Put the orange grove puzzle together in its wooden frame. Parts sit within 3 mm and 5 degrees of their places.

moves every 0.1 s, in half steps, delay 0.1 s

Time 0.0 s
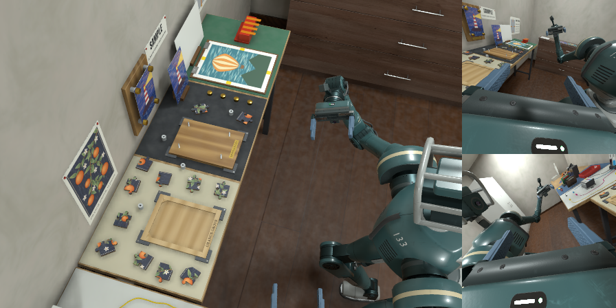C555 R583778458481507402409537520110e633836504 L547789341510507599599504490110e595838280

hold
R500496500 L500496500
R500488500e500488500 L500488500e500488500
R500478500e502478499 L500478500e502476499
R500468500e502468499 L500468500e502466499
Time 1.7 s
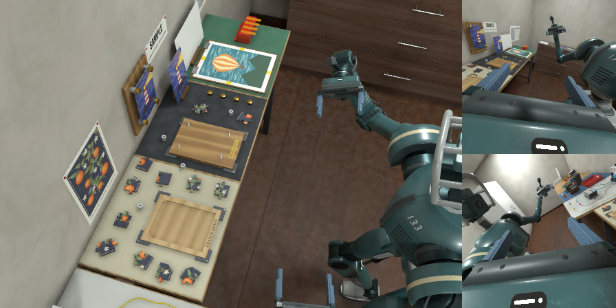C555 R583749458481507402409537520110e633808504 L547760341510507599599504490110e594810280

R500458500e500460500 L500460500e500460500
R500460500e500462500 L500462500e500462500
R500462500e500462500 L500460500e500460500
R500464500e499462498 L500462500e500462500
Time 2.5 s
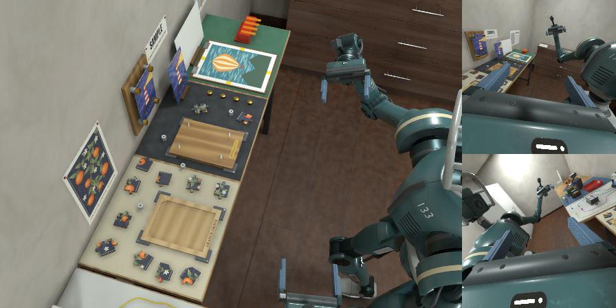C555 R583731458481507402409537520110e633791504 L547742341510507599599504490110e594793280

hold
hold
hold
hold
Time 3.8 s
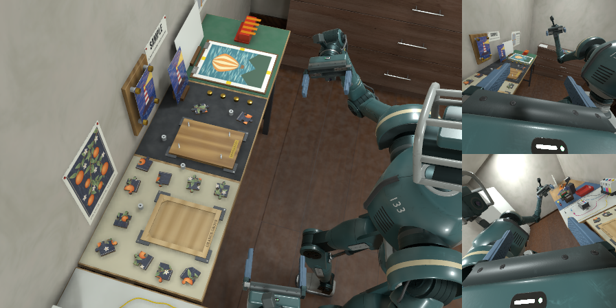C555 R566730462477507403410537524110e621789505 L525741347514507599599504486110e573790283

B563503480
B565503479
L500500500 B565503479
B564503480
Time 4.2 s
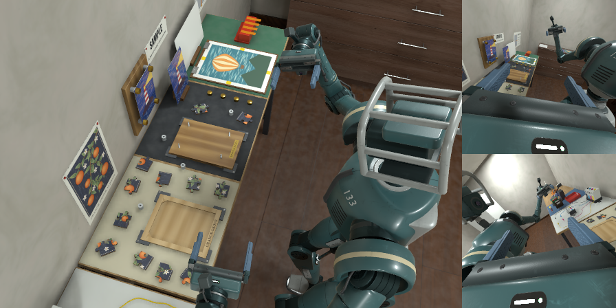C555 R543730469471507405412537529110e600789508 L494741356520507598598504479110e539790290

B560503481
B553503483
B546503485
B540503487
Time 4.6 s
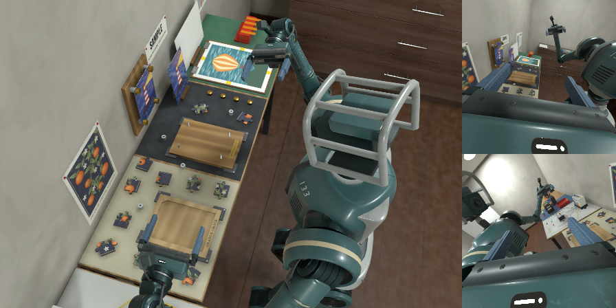C555 R524730476466507406414537534110e581789513 L469741366525507597597503474110e507790299

B530502490
B520501494
B509500497
hold
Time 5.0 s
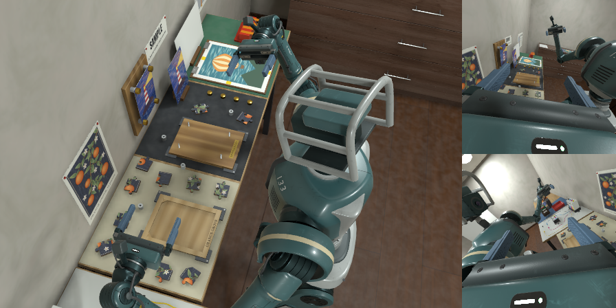C555 R512730481463507407415537537110e571789516 L454741373528507596596504471110e490790304

hold
hold
hold
R496484498496498501460
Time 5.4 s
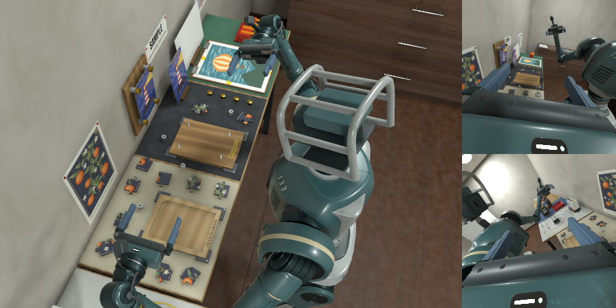C555 R513730481463507407415537537110e571788516 L455741373528506596596504471110e490790304

R491464494488496501460
R481446491474492502460
R472432489460486500460
R464426492452484498467
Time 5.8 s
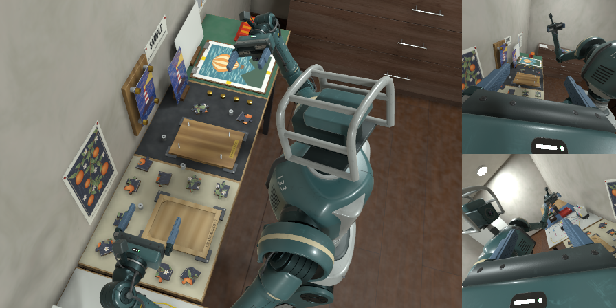C555 R511722480466497406413540530091e567787517 L455741373528507596596504471110e490790304

R458426494449486498500
R452430498446486495500
R445438503446486490500
R438444506447486485500
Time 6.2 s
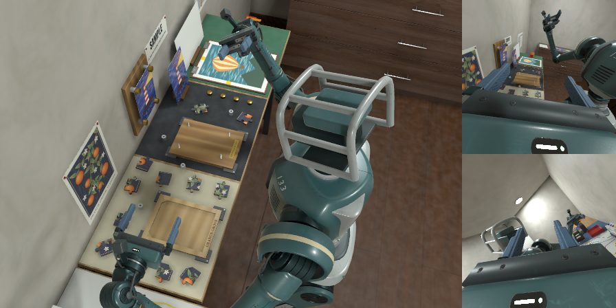C555 R500705479477458412413549499058e555788514 L455741373528507596596504471110e490790304

R433452507450486482500
R428462506452486478500
R418472503454488474500
R412482498457488472500
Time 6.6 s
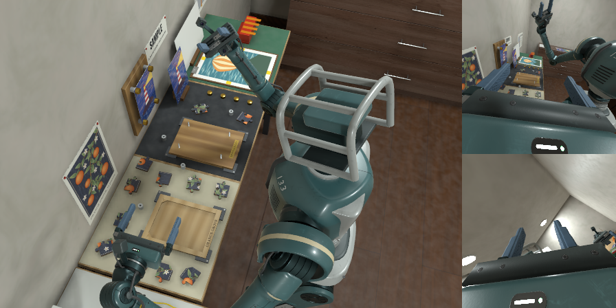C555 R486696480478433429421555473058e543791507 L455741373528507596596504471110e490790304

R408490493459488468500
R403502487462488466500
R402512478465488463500
R403520470472490461500
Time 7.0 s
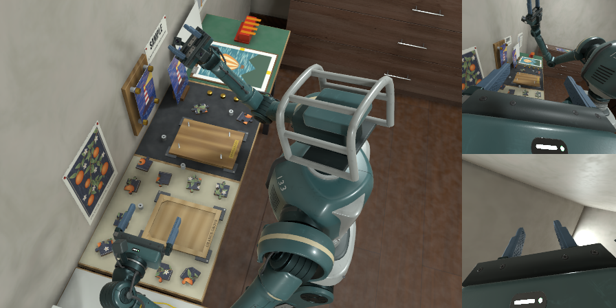C555 R463694477465420451441559445058e534792500 L455741373528507596596504471110e490790304

R404530461476490461500
R408538453480490460500
R412546448485490459500
R418552443486490458500
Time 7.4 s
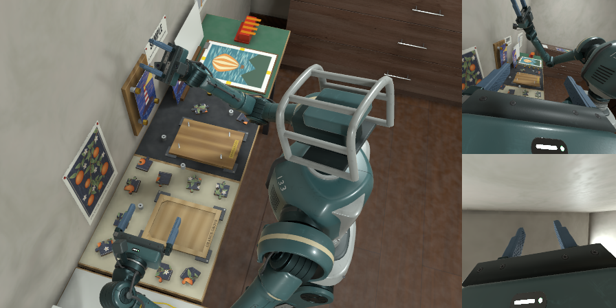C555 R442701467445426461465563430058e529791497 L455741373528507596596504471110e490790304

R424558437489490458500
R430562432495490459500
R437568427498490460500
R444574424499490458500
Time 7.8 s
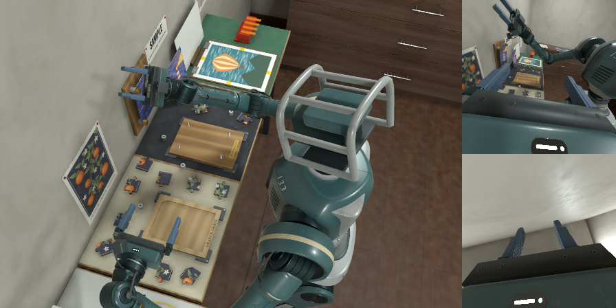C555 R427712455429441462488564424058e525785499 L455741373528507596596504471110e490790304

R453578423502492459500
R463580426505492459500
R469584424506492461500
R474586425509492461500e472432506
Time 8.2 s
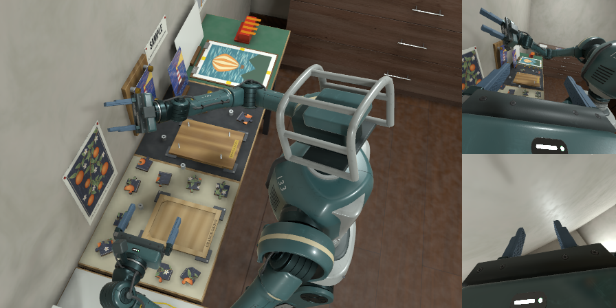C555 R415731435416468455516564425058e520775502 L455741373528507596596504471110e490790304

R481590424510490460500
R491592430513492461500
R498596430516492461500
R506598434519492461500
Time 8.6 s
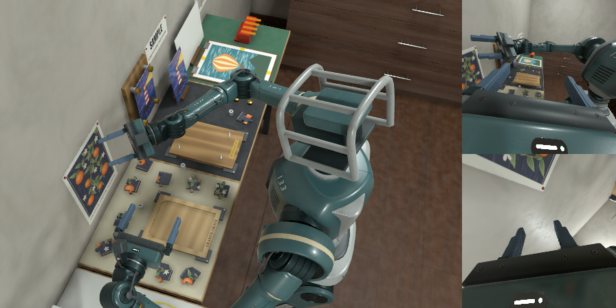C555 R412749421414493449536562431058e513761501 L455741373528507596596504471110e490790304

R512600439520492463500
R520602446523494463500
R526602451523494463500e469428458 Le500502500
R532602459525494464500e472428451
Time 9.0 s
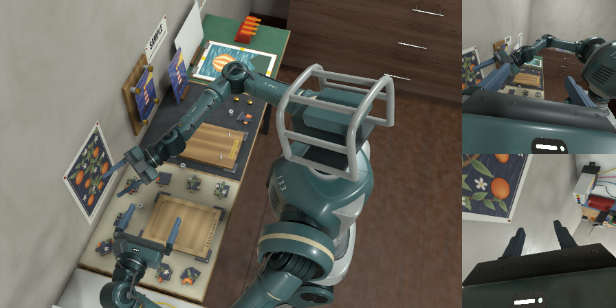C555 R416773406421529446559558444058e506748495 L455741373528507596596504471110e490790304

R536604468528494464500e473426440
R542602476530494463500e477430435
R547600486531496465500e480434425
R552596496534496465500e484438417
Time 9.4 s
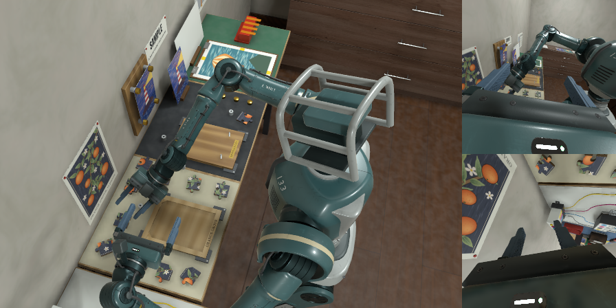C555 R424796399435559453576550458058e501733483 L455741373528507596596504471110e490790304

R555592507537498465500e487472435
R556586518536498468500e488510464
R559586526538498467500e489522471
R561578535541498468500e490530480
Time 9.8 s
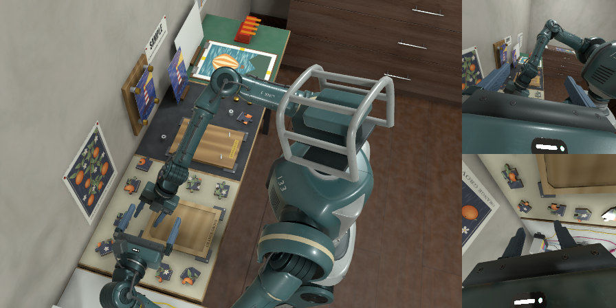C555 R434813401451581469586541471058e497727470 L455741372528506596596504471110e490790304

R559568543542498469500e491534484
R556558553541500472500e493528483
R556552563545500474500e494530485
R552542571548502474500e495534486
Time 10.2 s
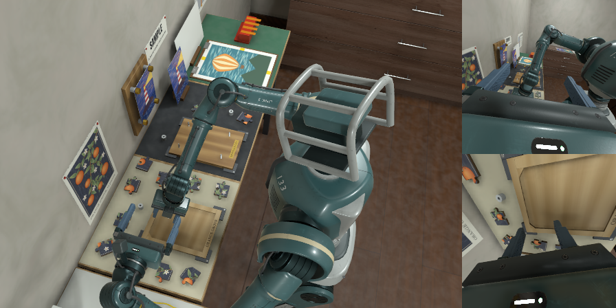C555 R447829410472596496595527483058e495733465 L455741373528507596596504471110e490790304

R550532575548504474500e497538492
R548520579547504476500e496540495
R543510582548504477500e497540500
R539500586549504479500e500542500
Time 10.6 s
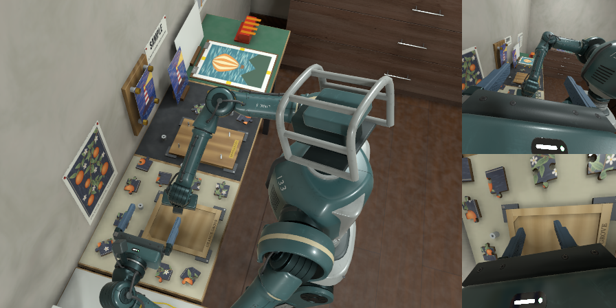C555 R460836429493593536599512489058e494741464 L455741373528507596596504471110e490790304

R535492584550506480500e500542497
R531488576547508483500e500528490
R526488565542506486500
R516494545530504490500
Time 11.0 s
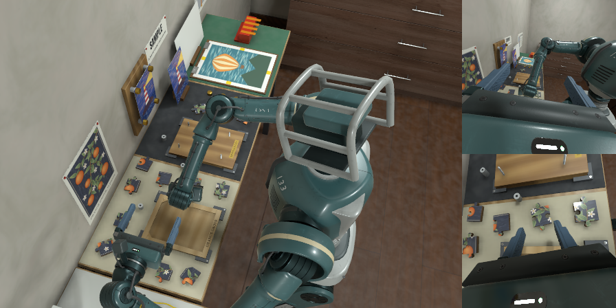C555 R467835447507575566599502487058e495749463 L455741373528507596596504471110e490790304

R509504526518504494500
R504504512510502497500
hold
R500500500
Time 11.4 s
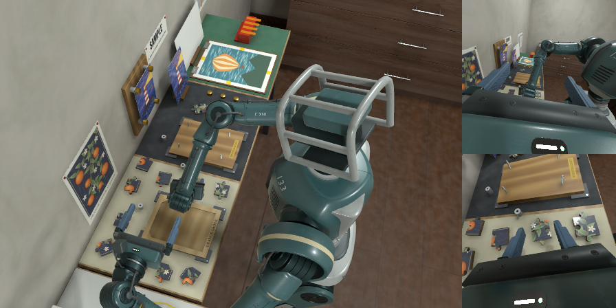C555 R469835452512565575599500485058e494752460 L455741373528507596596504471110e490790304

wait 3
R498512501
R497524502
R497528500
R497526500e506530501
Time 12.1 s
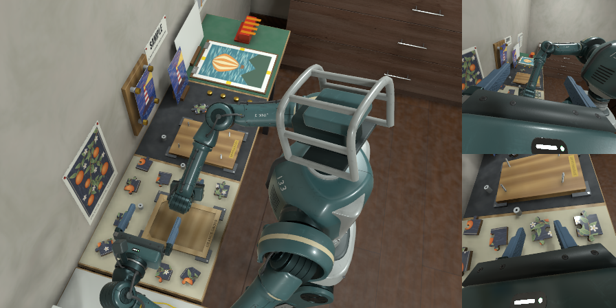C555 R469838452512565575599500485058e495754460 L455741373528507596596504471110e490790304

R497530500e508536504
R500534500
R500524500
R500510500500500500484
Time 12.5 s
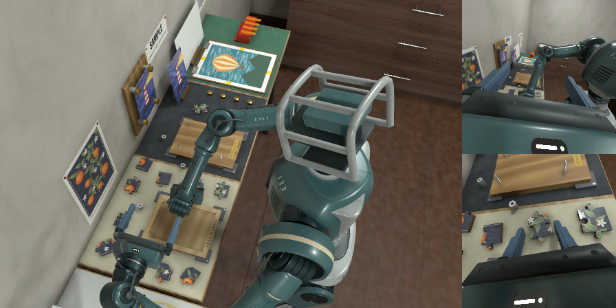C555 R468845452512565575599500485058e496761459 L455741373528507596596504471110e490791304

R500504500
hold
hold
hold
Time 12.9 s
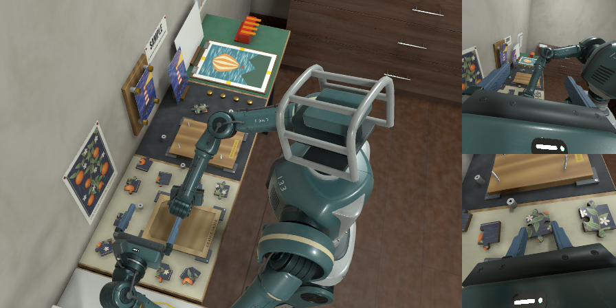C555 R468846452512565575599500485048e496762458 L455741373528507596596504471110e490790304

R500496500500500500492
R500490500
Le509482471
R500496500 Le515462447
Le518454440
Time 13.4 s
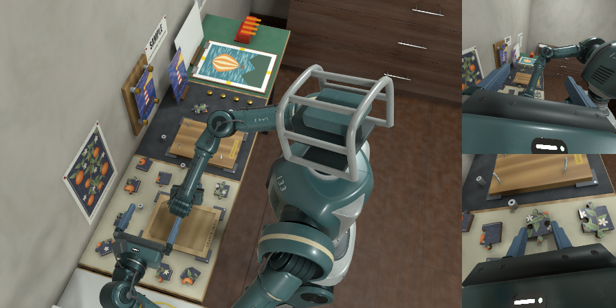C555 R468845452512565575599500485048e496761459 L455741373529506596596504471110e491789302

Le517454445
Le515450449
Le514446452
L502500499e513446461
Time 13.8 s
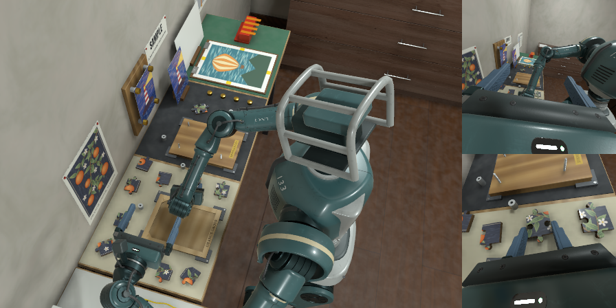C555 R468845452512565575599500485048e496761459 L455741373528507596596504471110e494778289

Le512446466
Le510446470
Le508452477
Le506452481
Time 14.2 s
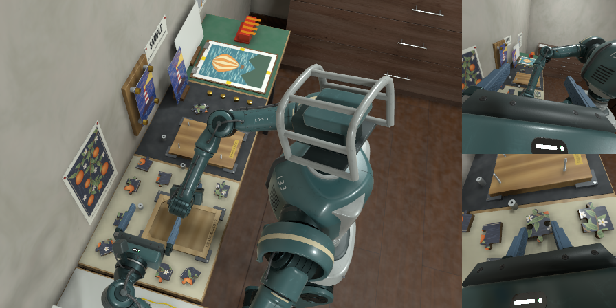C555 R468845452512565575599500485048e496761459 L455741373528507596596504471110e497766281

R499496498498496501500 L499504498500500500460e505462486
R500484493499482498500 L499520498500498500460e510482490
R498474487500466500500 L496540501500494500460e514492489
R497476482500454500500 L486564505500484500461
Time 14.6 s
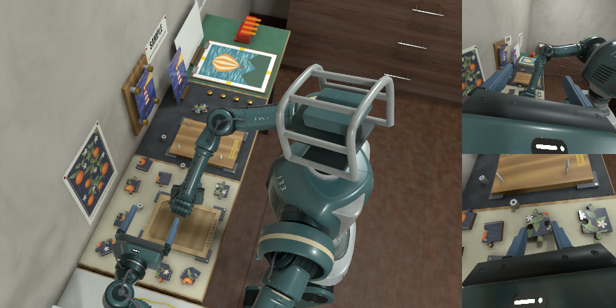C555 R468844452509566575599500488048e496759460 L455741373528506596596504472101e499759278

R497482480500448500500e498476514 L476584511498470501500
R495486476500446500500e500484517 L466588515497458500500
R497490475500446500500e499480508 L461580518497452500500
R498492477500444500500e499482513 L459574518494448499500
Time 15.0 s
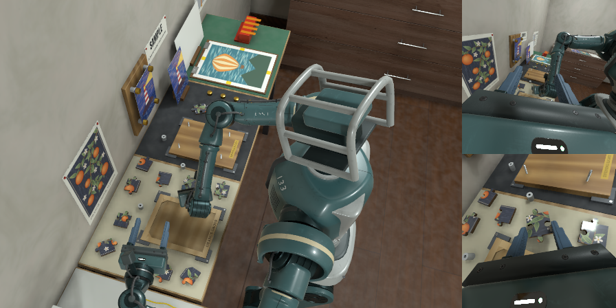C555 R467838447478566572596500529048e495753462 L450759375507507600600503493061e505756274

R497492475500444500500e502488523 L456568518492446499500
R497496475500444500500e503492525 L454562519492444499500
R497496475500444500500e507500532 L451558518492444496500
R498496477500448500500e510510544 L456552518494448495500
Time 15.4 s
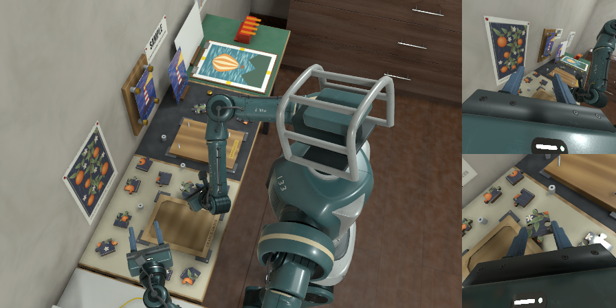C555 R467837441450565556574500567048e495750466 L440775379467512594594503533058e508757273

R496498478500452500500e514516549 L459544515494452495500
R498498477499450498500e520520557 L457546516492452493500
R498498474500448500500e525522564 L455552516491448492500
R498498474498446501500e530522565 L455556516489446488500
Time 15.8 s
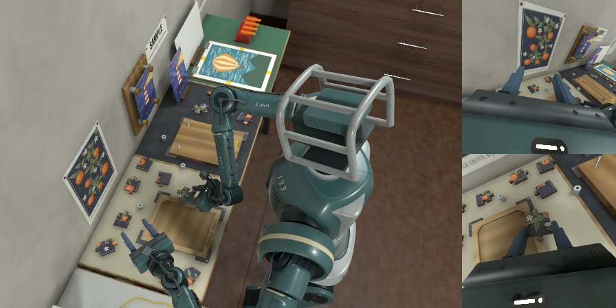C555 R466836437434566536547500588048e498753477 L432784382439518577579502562058e501762277

R498498474498444501500e535518568 L455554516489446486500
R498498474500444500500e541518569 L455552516492446486500
R497500472500442500500e548518572 L455554516494446485500
R498500474498442501500e550516565 L455554513494448482500
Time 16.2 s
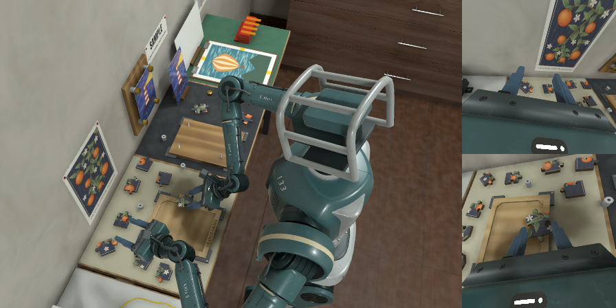C555 R466836431425566505507500600048e506757492 L422797386416530546548501588058e490778293

R500500473498444501500e538502549 L455558513496448481500
R500500473500444500500 L457558512499448481500
R498502474500444500500 L459560512500450480500
R501504474500444500500 L459568512502452479500
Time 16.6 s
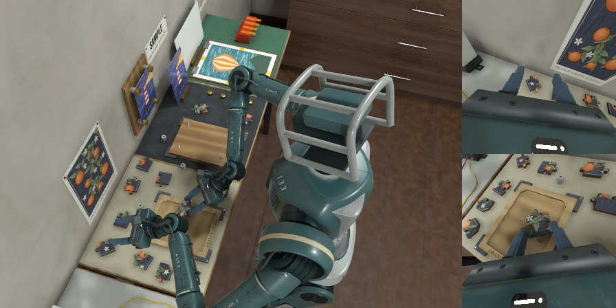C555 R466836424431565469459500591048e514757503 L411811390410544505506501600058e482790316

R504504475500444500500 L461572511505454479500
R503504473499444498500 L467578509504460482500
R503506473499444498500 L473582507504468485500
R502508476500448500500 L482568503503480490500
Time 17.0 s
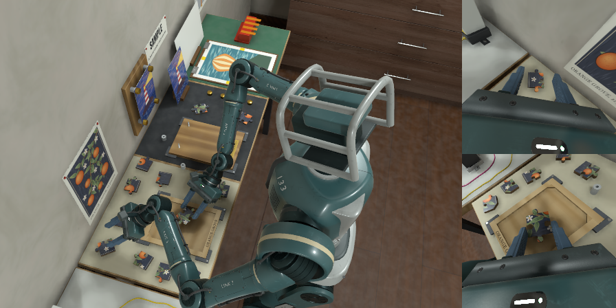C555 R466837418451565442424500565048e514751504 L403827393422558477471500596058e480794339

R503508478500452500500 L493548500502490496500
R504510482500462500500 L497528500
R502510489500476500500
R501508494500488500500
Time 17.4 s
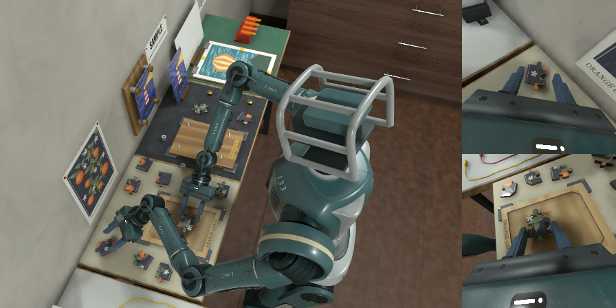C555 R467839414474565429406500534048e511753501 L400838394427562470462501592058e481795348

L500500497
hold
hold
R501504502
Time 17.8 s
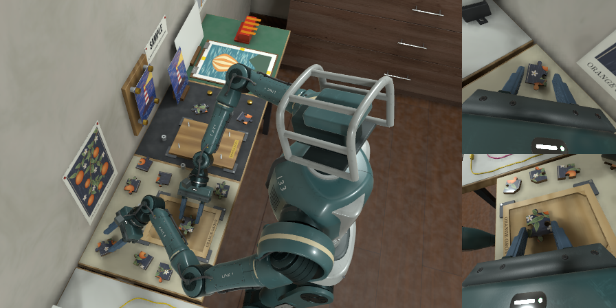C555 R467840413478565428404500529048e511754500 L400839393427562470462501593058e481796347

R502510503500498500500
R502512503
R501510502 L500502500
R500508503 L497514500502498499500
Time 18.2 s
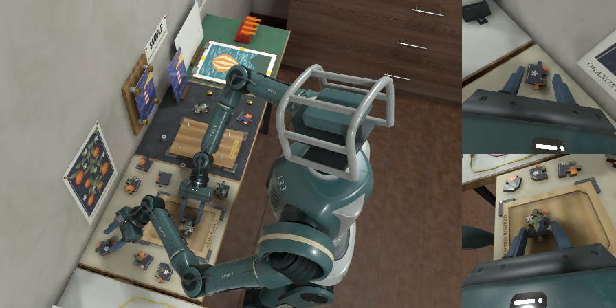C555 R467841414478565427404500528048e511755501 L400839393427562470462500593058e481796347

R500508503 L497526500502496499500
R500508500 L499528498500496500500
R500508500 L500524500
R500510500 L501514502
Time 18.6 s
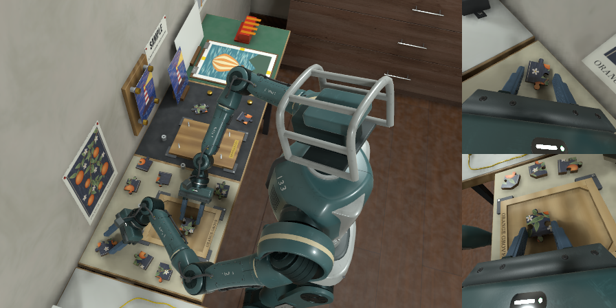C555 R467843414478565427404500528048e512757501 L400843393428562469460500592058e481796350

R500510500500500500510 L500506500500500500485
hold
hold
L500500500
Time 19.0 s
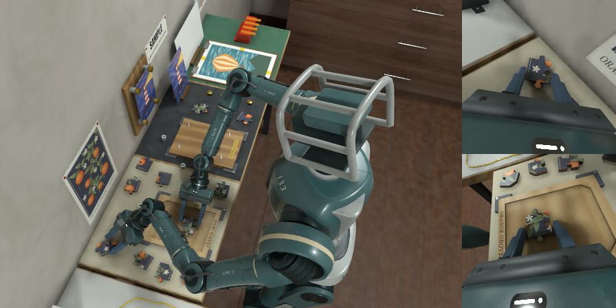C555 R467845414478565427404500528058e512759500 L400845393428562468460500592049e482796351

R500498500
R500492500 L500494500500500500492
R497484502500502500500 L504486499500502500500
R481474514500514500500 L524474502500508500500
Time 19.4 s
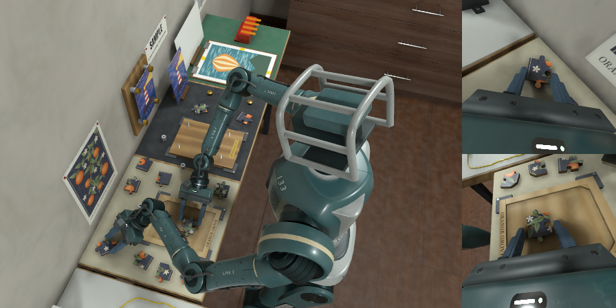C555 R467844414478565427404500529058e512758500 L400844393428562469460500592048e482796350

R465466526499530498500 L551466502500514500500
R447468539497544500500 L578468505500522500500
R434476549498554501500 L596478506500528500500
R432486550498556501500 L602486507500530500500
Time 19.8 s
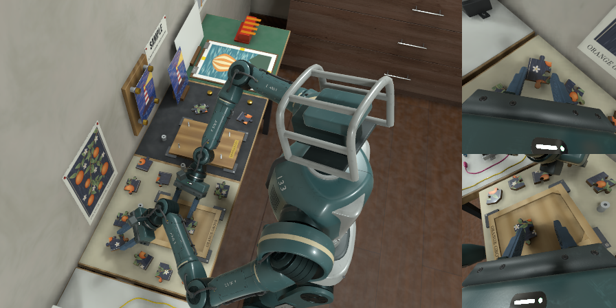C555 R460838420464565433412500548058e513752503 L411838394425562477471500596048e484799339

R430490549498558501500 L605490507500532500500
R431496551498556501500 L605496507500532500500
R430498554501558502500 L608500508500532500500
R430500554501558502500 L609502509500534500500
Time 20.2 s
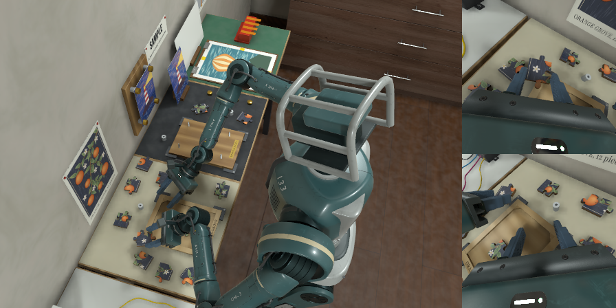C555 R442835432436564458445500584058e512750502 L437835396422562498497499600048e491802324

R431500551500556503500 L606506509500532500500
R432502553500556503500e485528473 L598510508500530500500
R435506553500556500500e485534469 L585512507500526500500
R441512548500552500500e476526458 L559516506500518500500
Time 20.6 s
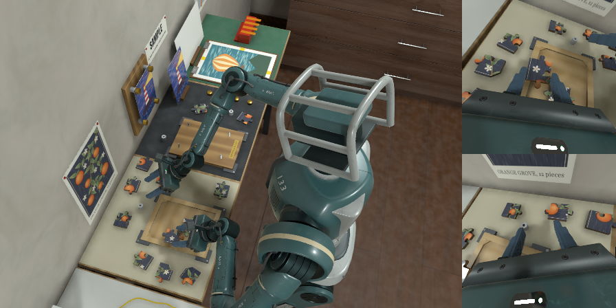C555 R427836444423563489487500599058e508753496 L459837398423562517521499598048e497803314

R448514538501544502500 L535518504499510498500
R463516527501532502500 L516510501499506498500
R476514518501520502500 L504502499500502500500
R490510510
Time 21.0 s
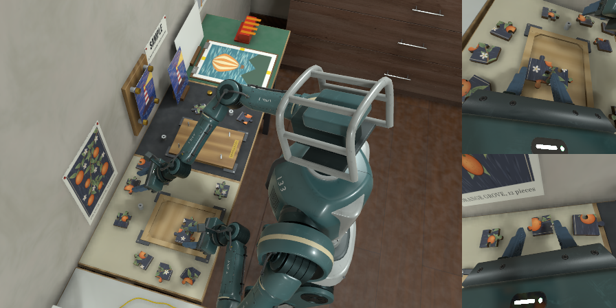C555 R417839452423562513516500599058e503758487 L466839398425562522528500596048e500804311

R498502501500502500500
hold
hold
L497508502
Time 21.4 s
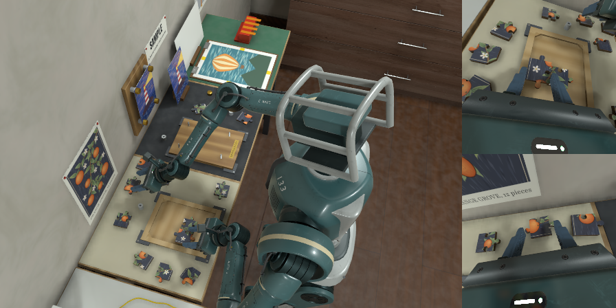C555 R416840452423562515519500598058e503760485 L466839398425562522528500596048e500804311

R497502500 L495514504
R493514500498502501500 L497512502
R490528500 L500508500
R494530499500502500500 L500506500
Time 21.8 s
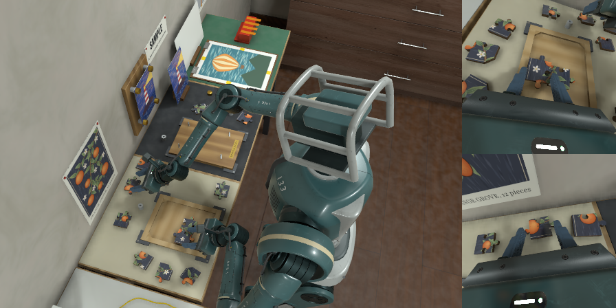C555 R415842453423562515520500598058e503761485 L465842399425562522528500596048e500804312

R499522498 L500506500
R500514500 L500504500
R498508501500500500484 L500504500500500500510
hold
